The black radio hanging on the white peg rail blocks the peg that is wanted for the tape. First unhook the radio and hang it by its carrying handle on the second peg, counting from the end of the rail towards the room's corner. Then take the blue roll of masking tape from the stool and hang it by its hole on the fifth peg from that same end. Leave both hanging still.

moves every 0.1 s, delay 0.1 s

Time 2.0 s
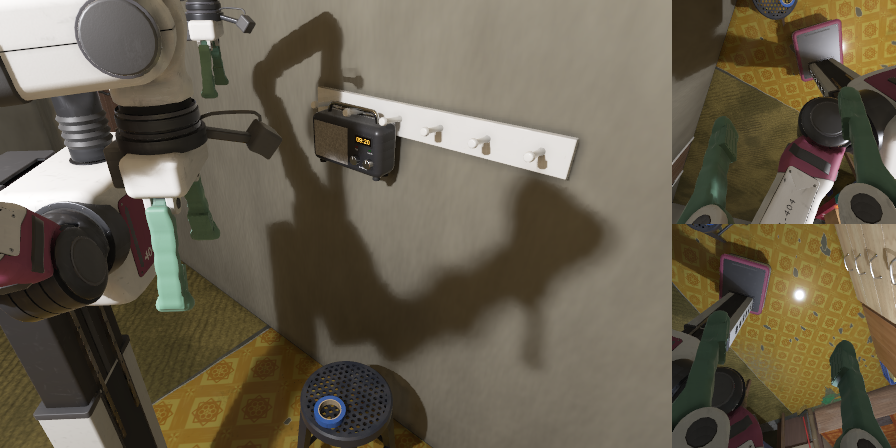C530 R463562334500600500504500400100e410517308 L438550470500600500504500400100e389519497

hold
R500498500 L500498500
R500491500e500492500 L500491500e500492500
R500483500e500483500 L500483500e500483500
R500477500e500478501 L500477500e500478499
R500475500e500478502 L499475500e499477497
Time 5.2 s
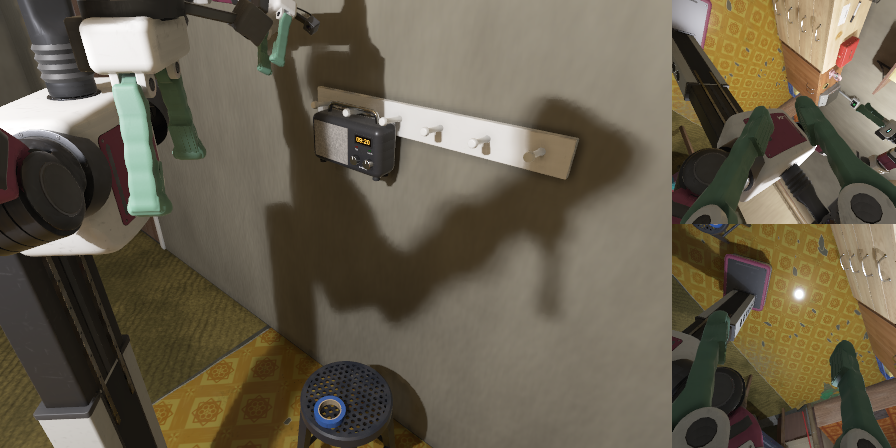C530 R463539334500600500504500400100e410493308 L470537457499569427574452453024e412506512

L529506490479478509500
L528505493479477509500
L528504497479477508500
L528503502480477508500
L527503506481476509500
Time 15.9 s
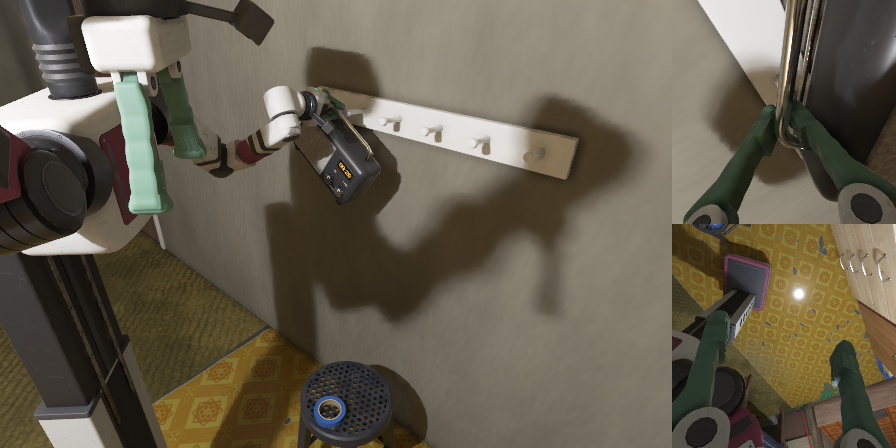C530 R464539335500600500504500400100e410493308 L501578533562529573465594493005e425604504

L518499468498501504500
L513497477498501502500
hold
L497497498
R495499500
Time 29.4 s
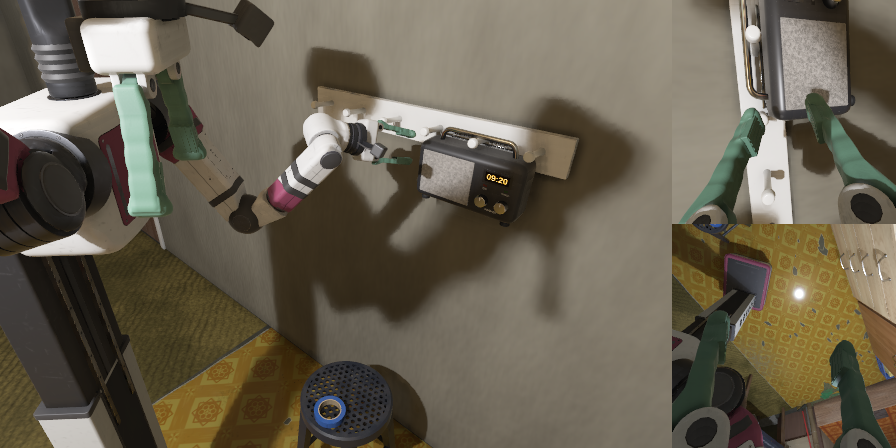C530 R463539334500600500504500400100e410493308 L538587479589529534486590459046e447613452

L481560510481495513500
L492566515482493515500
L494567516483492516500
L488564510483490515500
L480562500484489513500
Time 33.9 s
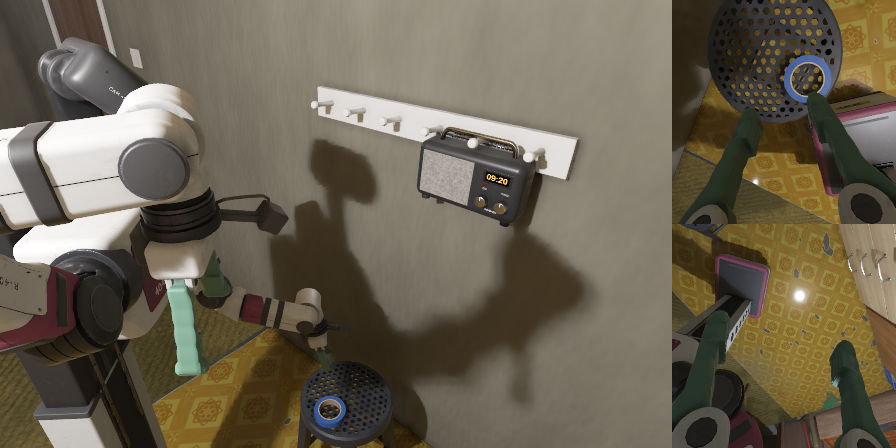C530 R463583334500600500504500400100e410536307 L490741463521598501504500400046e423664450

R500521500e500520500 L500520500e500520500
R500519500e500520500 L500519500e500520500
R499519500e500520500 L500519500e500520500
R499520501e500520500 L500520500e500520500
R500520501e500520501 L500520500e500520500
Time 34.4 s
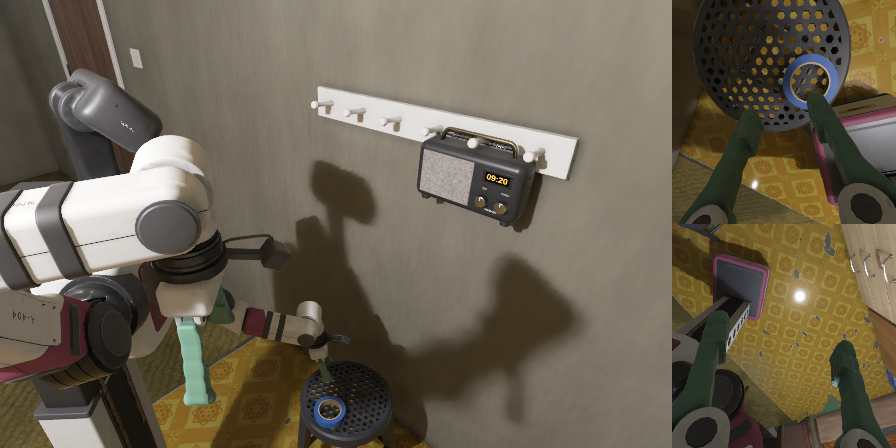C530 R463594334500600500504500400100e410547307 L490752463521598501504500400046e423675450

R500520500e500520500 L500520500e500520500
R500519500e500520500 L500519500e500520500
R500519500e500520501 L500519500e499520500
R500520500e500520500 L500520500e500521500
R500520500e500520500 L500521500e500520500
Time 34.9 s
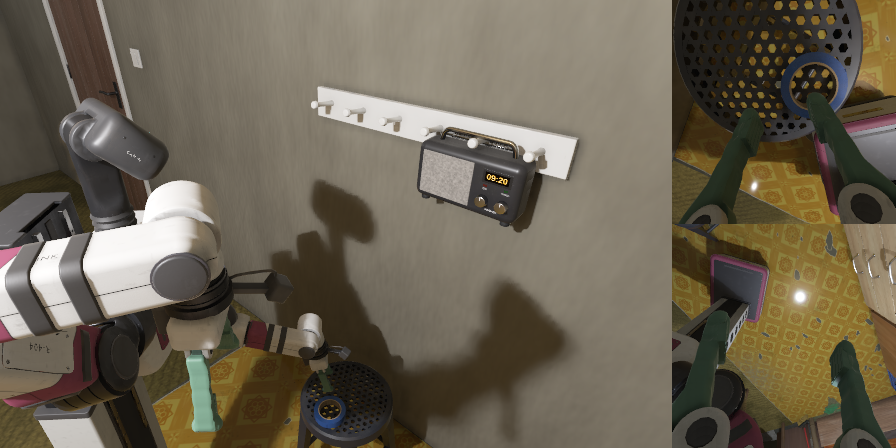C530 R463605334500600500504500400100e410558308 L490763463521598501504500400046e423686450

R500519500e500520500 L500520500e500520500
R500517500e499519501 L500517500e499520500
R500513500e499517503 L500513500e497520499
R500509500e499512503 L500509500e498514500
R499506500e500506501 L499505500e499507500
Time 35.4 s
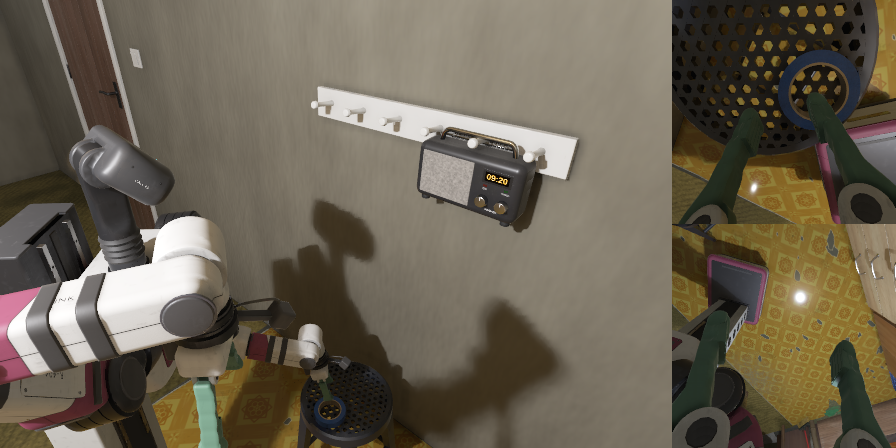C530 R463614334500600500504500400100e410568308 L490772463521598501504500400046e423697450

R500502500
R500501500
hold
hold
hold
L500506500
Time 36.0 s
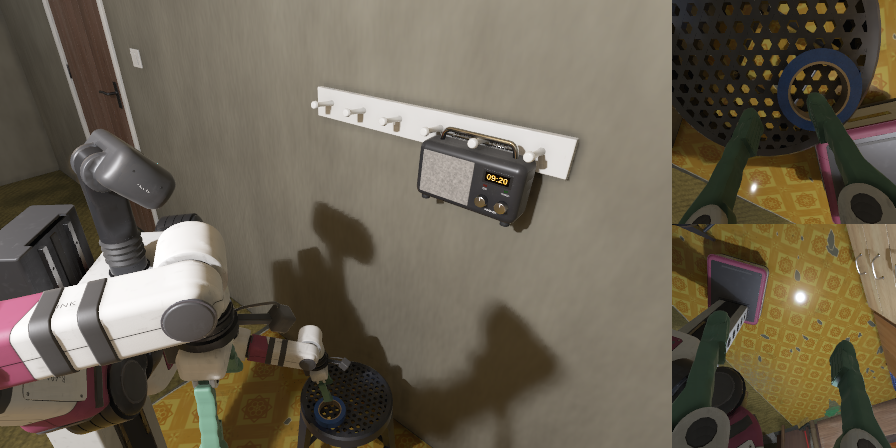C530 R463615334500600500504500400100e410570308 L490773463521598501504500400046e423699450

L499511500
L500515500
L501516500
L502516500
L502514500500499500500
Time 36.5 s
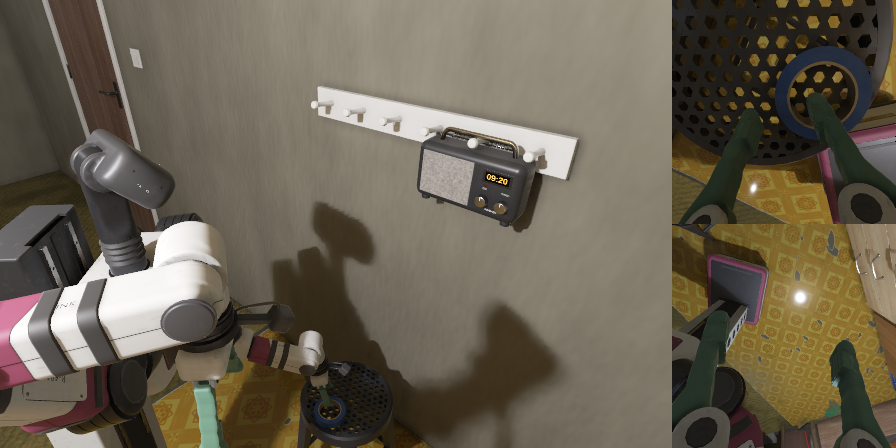C530 R463615334500600500504500400100e410570308 L490779463521598501504500400046e425698451

L502511500
L501509500
hold
L500501501
hold
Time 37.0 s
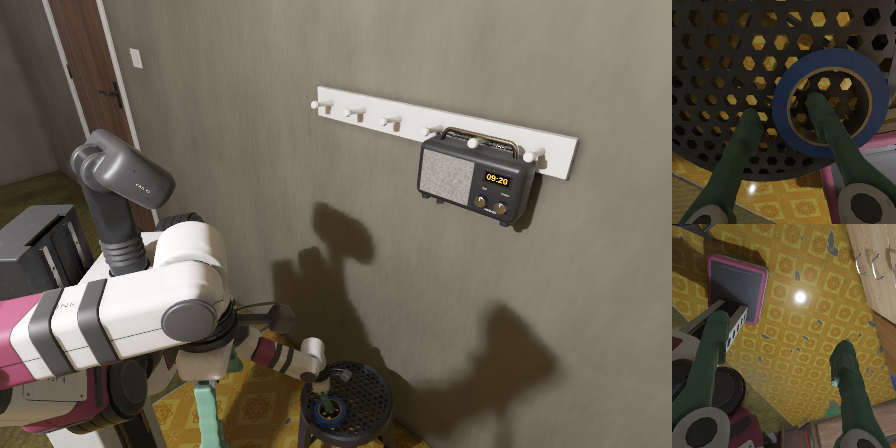C530 R463615334500600500504500400100e410570308 L491784463521598501505500400046e430697452

L500500500500500500460
L500500499500500500460
L500500499499500500460
L500500500
L500500501500500500460
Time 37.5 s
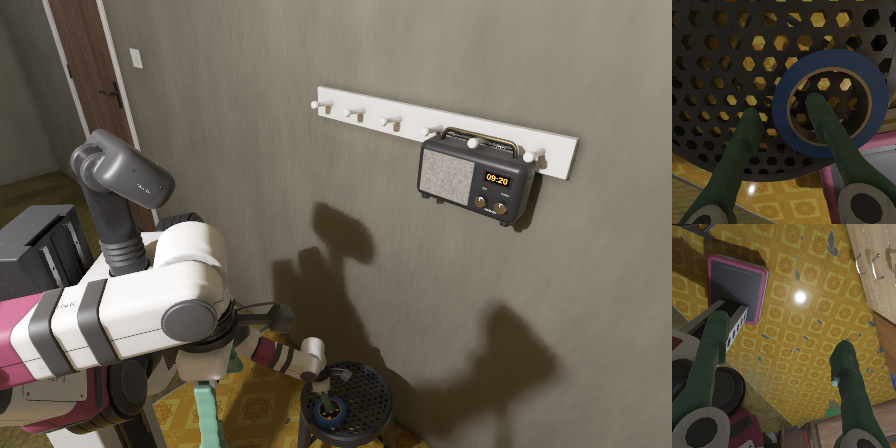C530 R463615334500600500504500400100e410570308 L491784463521598501505500400041e430697452

L500500500500500500462
hold
hold
hold
hold
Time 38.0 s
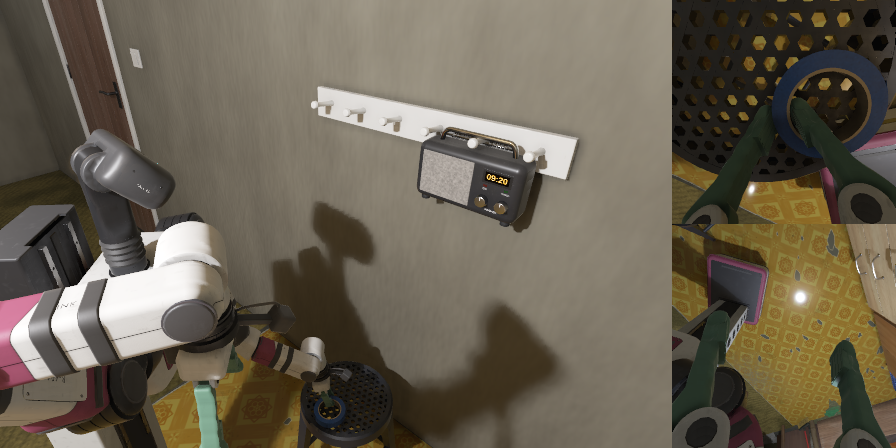C530 R463615334500600500504500400100e410570308 L491784463521598501505500400013e430697452

hold
hold
L500499500
L500493500
L500486500
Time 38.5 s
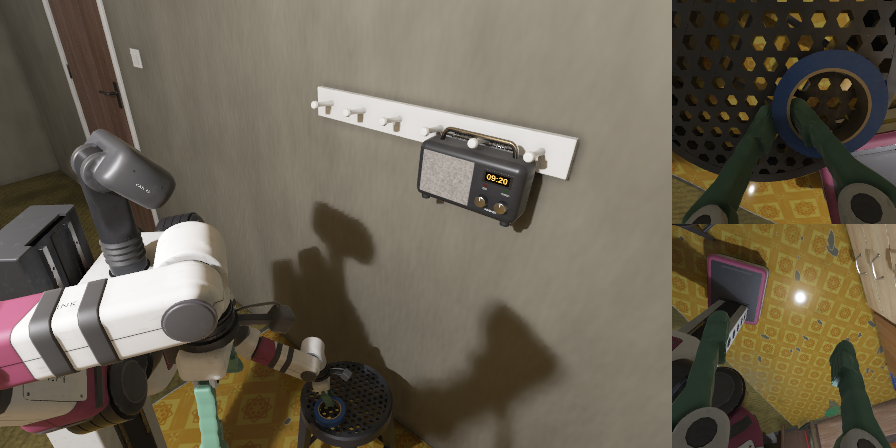C530 R463615334500600500504500400100e410570308 L491784463521598501505500400012e430697452

L500477500
L500471500
L500476500
L500485500
L500493500
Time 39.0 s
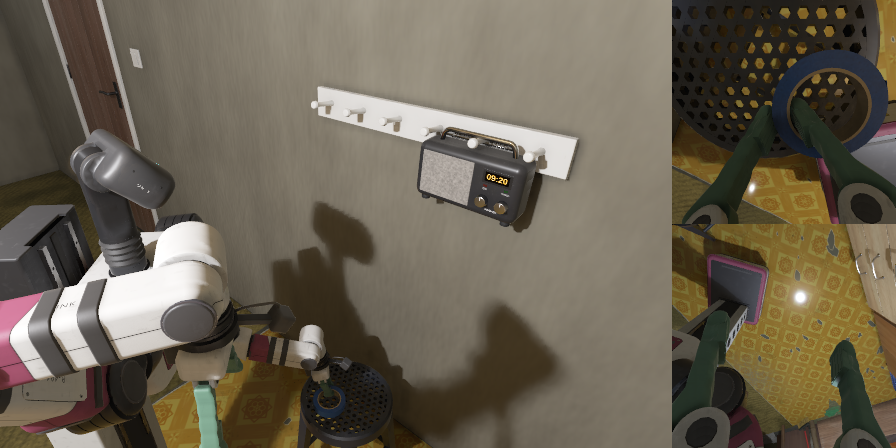C530 R463615334500600500504500400100e410570308 L491772463521598501505500400012e423699450

L500498500
hold
hold
L503493504500498498500
L507485509500495496500
L510474515500491493500
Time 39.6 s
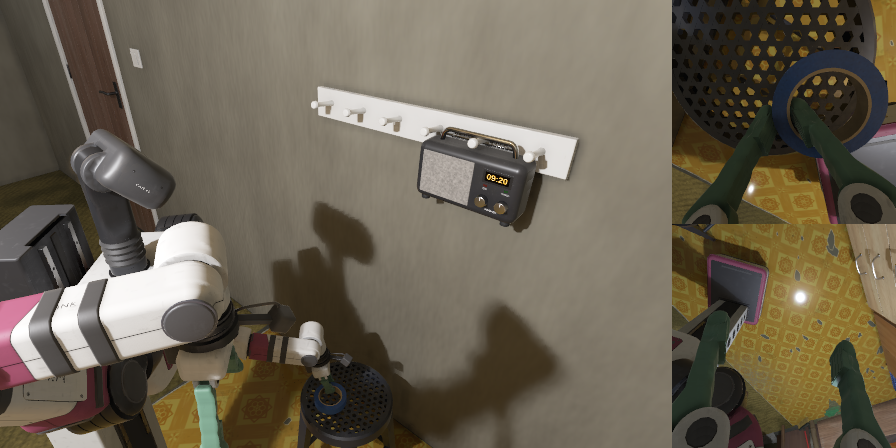C530 R463615334500600500504500400100e410570308 L492768464523597501507500400012e423699450

L512463520500488490500
L513453524500486487500
L513446526500485485500
L512443526500484485500
L511442526500484485500
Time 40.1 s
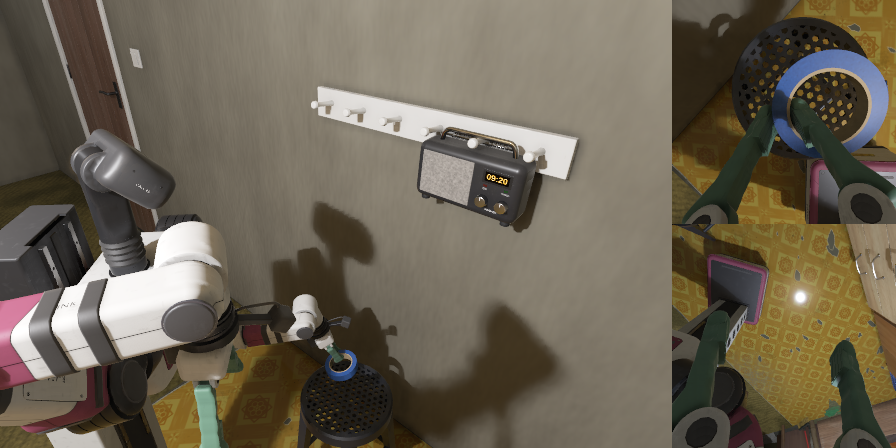C530 R463615334500600500504500400100e410570308 L499745476543590509530495405012e417700454

L510441525500484484500
L509440525500485484500
L508440525499485484500
L508440525499485483500
L507440525500485483500
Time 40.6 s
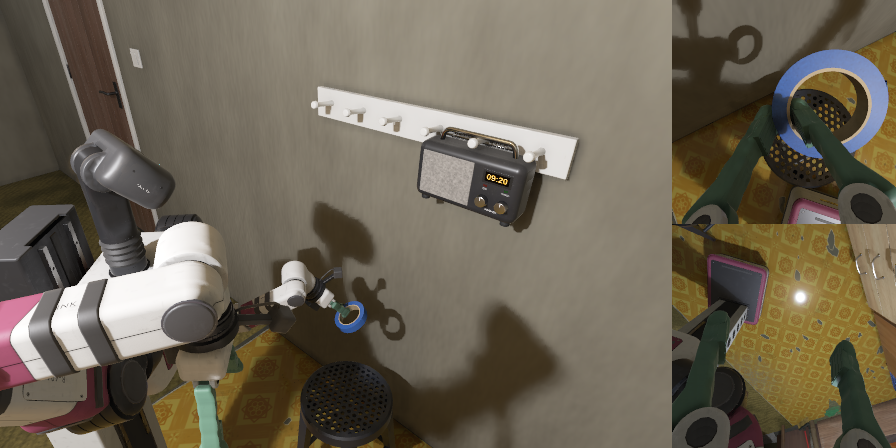C530 R463615334500600500504500400100e410570308 L504712490563574523553481418012e417700462

L506440524500485483500
L504439524500486483500
L503440523500486483500
L501439523500486482500
L500439523500486482500
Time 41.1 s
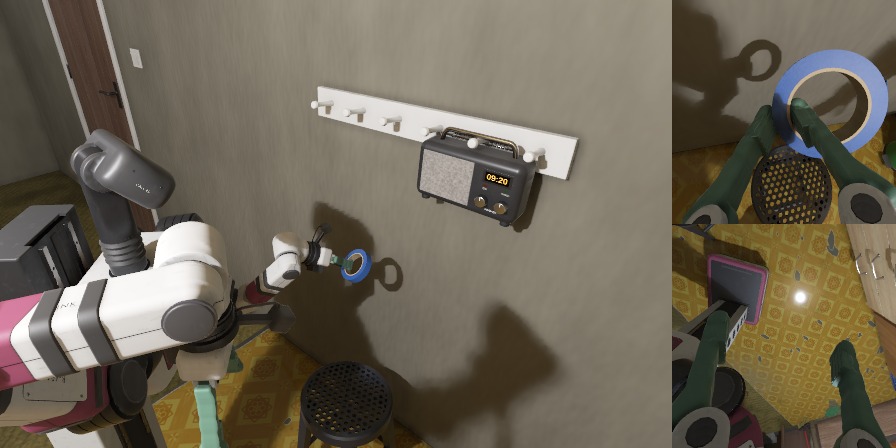C530 R463615334500600500504500400100e410570308 L506679503574552542564461434012e424696475

L498439523500486482500
L497439522500486482500
L495438521500486482500
L493439521500486481500
L492438520500486481500
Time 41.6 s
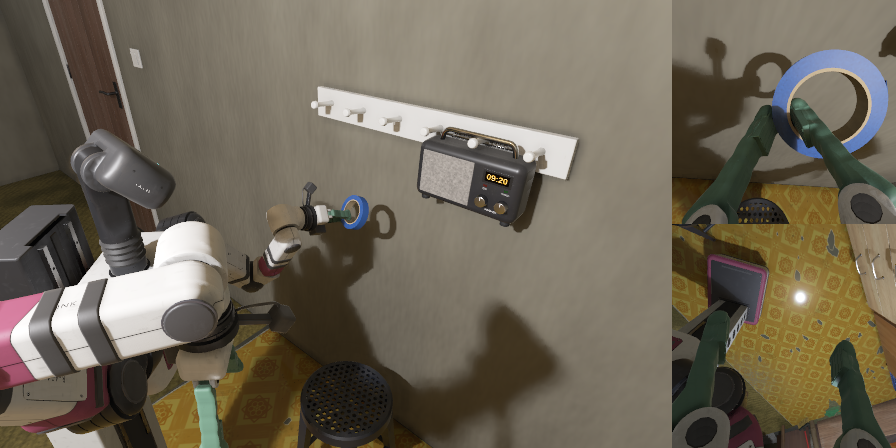C530 R463615334500600500504500400100e410570308 L504645515575527561562438452012e437685492

L491438520500487481500
L490439520500487481500
L488440519500488481500
L485440519500489481500
L484443519500489482500
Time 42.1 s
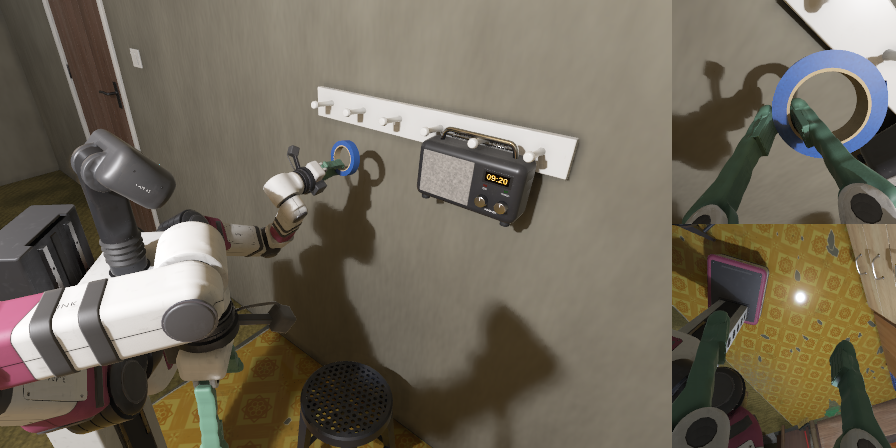C530 R463615334500600500504500400100e410570308 L499612526563503577545418466012e448665506

L491455520500491485500
L501469521500494490500
L510483522500497494500
L516492523
L519498523501500499500
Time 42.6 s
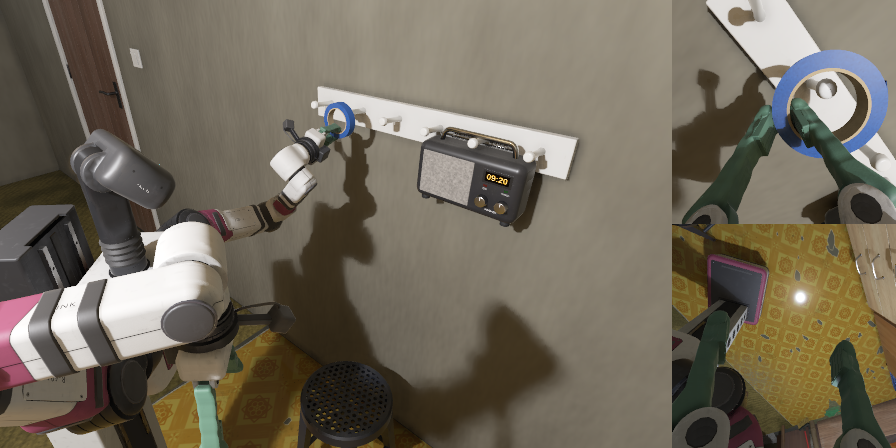C530 R463615334500600500504500400100e410570308 L499593537552492585531409472012e449649514

L520501522
L519503519
L517506517
L513509512
L509512508
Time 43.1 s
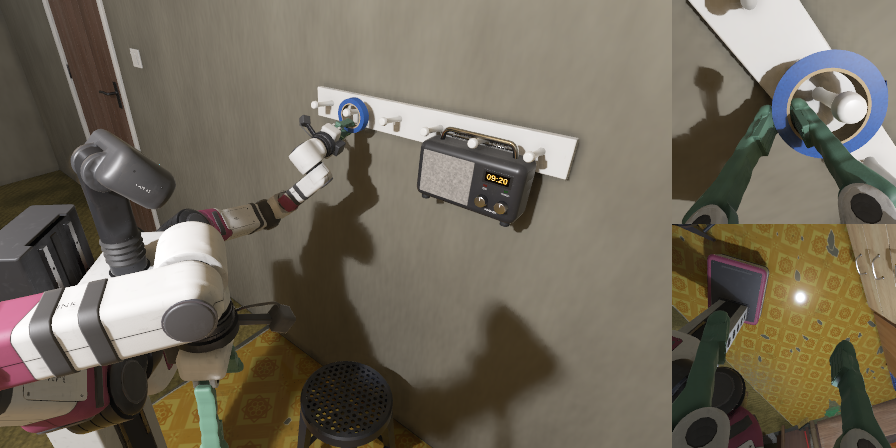C530 R463615334500600500504500400100e410570308 L508594549552491585531409472012e447648516

L506512505
L504511503
L502507501
hold
L501505501
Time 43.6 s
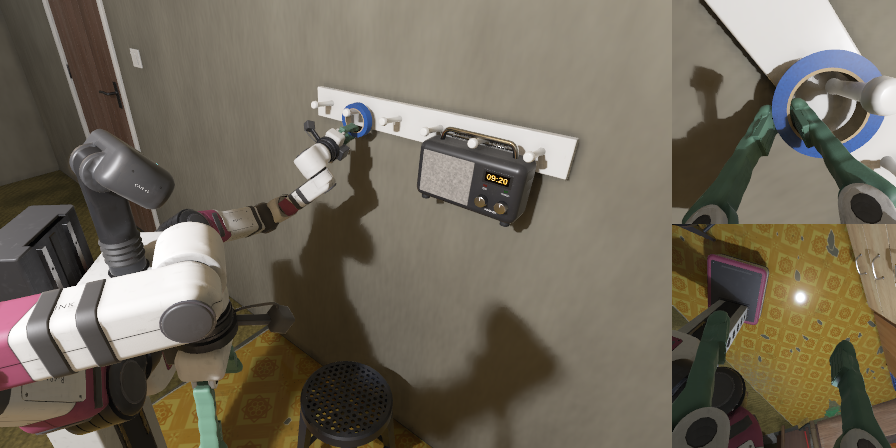C530 R463615334500600500504500400100e410570308 L510597550552490585530409471012e446650515

hold
L501505502500500501513
hold
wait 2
L501502500
hold
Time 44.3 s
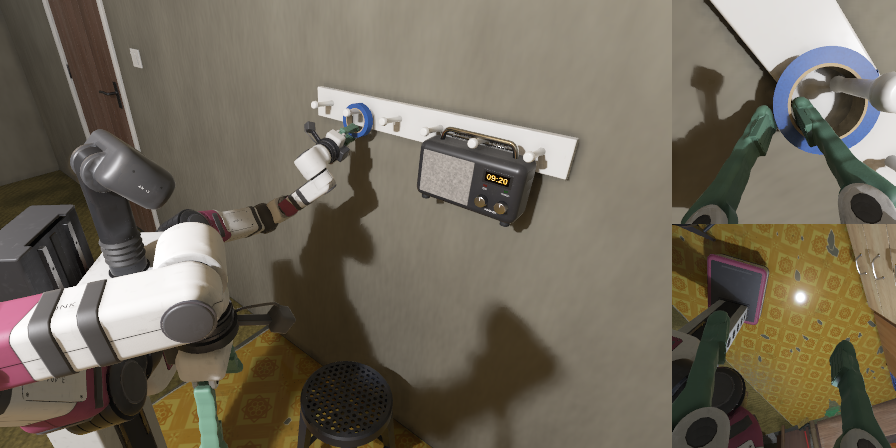C530 R463615334500600500504500400100e410570308 L511599551552491585531409471023e446651516

L499498498
L494498493
L489499488
L485499483
L482498479500500499524
